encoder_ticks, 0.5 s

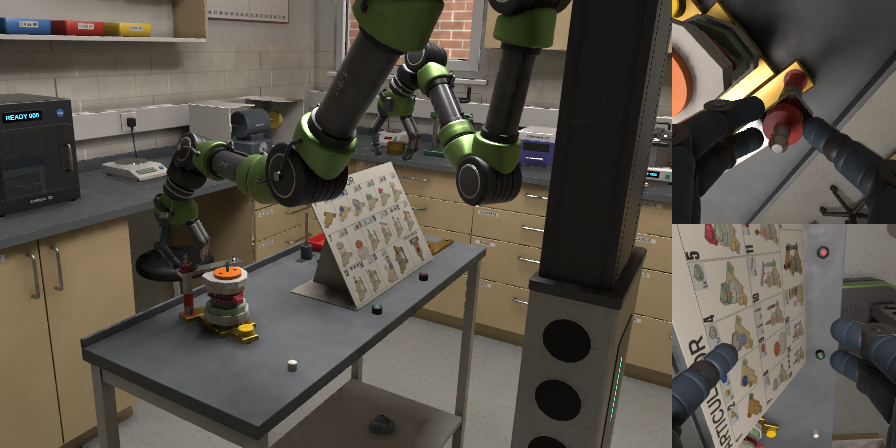R joints 32 4 134 22 -102 157, 426 -392 333, 0 0 -100, -100 -3 0, 61, tips 0 -40 146, 12 39 147, -12 38 147. L joints -16 30 63 -23 -68 -134, 660 82 137, -11 -6 -99, 89 44 -13, 25, tips 0 21 145, 12 -21 147, -12 -21 147. Torso joints 837. Base. Camera -249 917 590, 51 -81 -29, -84 -54 2
2416,2093,3572,2294,888,3837,61,0,-40,146,12,39,147,-12,38,147,1865,2384,2764,1789,1269,525,25,0,21,145,12,-21,147,-12,-21,147,837,0,0,2048

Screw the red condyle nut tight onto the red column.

2416,2093,3573,2294,888,3837,62,0,-40,146,12,39,147,-12,39,147,1852,2504,2561,1700,934,1273,27,0,22,145,12,-22,147,-12,-21,147,837,0,0,2048
